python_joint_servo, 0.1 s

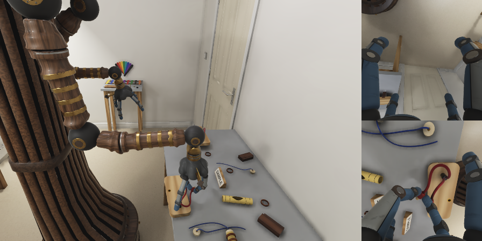R joints -18 3 24 96 0 -94 -143, 573 -286 93, 7 1 -100, -72 69 -4, 9, tips 0 -14 179, 124 0 173, -1 15 179, -124 0 172. L joints -8 -51 21 140 2 -76 -32, 239 425 190, 23 26 -94, -87 48 -8, 195, tips 0 110 179, 110 0 179, 0 -110 179, -110 0 179. Torso joints 604. Base. Camera 380 -902 757, 16 88 -45, 99 -15 6
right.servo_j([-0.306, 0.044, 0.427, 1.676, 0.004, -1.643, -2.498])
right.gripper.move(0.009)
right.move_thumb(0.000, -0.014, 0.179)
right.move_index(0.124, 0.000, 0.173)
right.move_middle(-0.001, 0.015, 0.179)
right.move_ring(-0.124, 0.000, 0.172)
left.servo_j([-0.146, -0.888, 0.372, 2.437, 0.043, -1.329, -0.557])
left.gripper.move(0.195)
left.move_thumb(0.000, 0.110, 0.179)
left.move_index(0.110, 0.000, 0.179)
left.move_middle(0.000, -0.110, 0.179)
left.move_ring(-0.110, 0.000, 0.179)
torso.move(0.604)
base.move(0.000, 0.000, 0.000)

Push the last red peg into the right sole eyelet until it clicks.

right.servo_j([-0.322, -0.019, 0.412, 1.789, 0.012, -1.668, -2.141])
right.gripper.move(0.000)
right.move_thumb(0.000, -0.005, 0.174)
right.move_index(0.119, 0.000, 0.176)
right.move_middle(0.000, 0.001, 0.172)
right.move_ring(-0.119, 0.000, 0.175)
left.servo_j([-0.146, -0.886, 0.372, 2.436, 0.043, -1.331, -0.557])
